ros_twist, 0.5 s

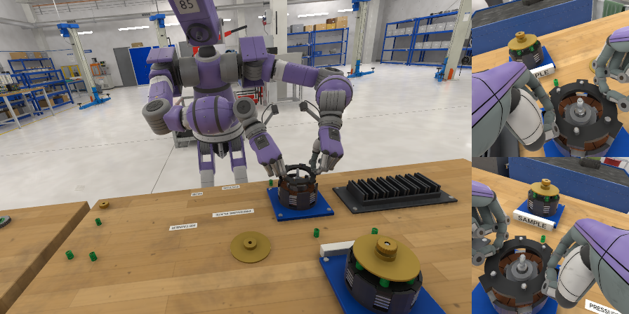R 535 194 100, 0 37 -93, 100 0 0, 0, tips 17 37 106, 19 53 108, 6 45 62, -10 43 55. L 536 283 100, 0 -38 -93, -100 0 0, 0, tips 17 -37 106, 19 -53 109, 6 -45 63, -10 -43 56. Base. Camera 1115 47 440, -91 2 -41, 7 99 -9

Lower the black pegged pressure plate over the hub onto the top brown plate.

right_twist: {linear: {x: 0.001, y: 0.000, z: -0.012}, angular: {x: 0.00, y: 0.00, z: 0.00}}
right_gripper: {position: 0.000}
right_thumb: {thumb_x: 0.000, thumb_y: 0.002, thumb_z: -0.001}
right_index: {index_x: 0.001, index_y: -0.002, index_z: -0.001}
right_middle: {middle_x: 0.000, middle_y: 0.000, middle_z: 0.000}
right_ring: {ring_x: 0.000, ring_y: 0.000, ring_z: 0.000}
left_twist: {linear: {x: 0.001, y: 0.000, z: -0.013}, angular: {x: -0.01, y: 0.00, z: 0.00}}
left_gripper: {position: 0.000}
left_thumb: {thumb_x: 0.000, thumb_y: 0.000, thumb_z: 0.000}
left_index: {index_x: 0.000, index_y: 0.000, index_z: -0.003}
left_middle: {middle_x: 0.000, middle_y: 0.000, middle_z: 0.000}
left_ring: {ring_x: 0.000, ring_y: 0.000, ring_z: 0.000}
cmd_vel: {linear: {x: 0.000, y: 0.000}, angular: {z: 0.000}}
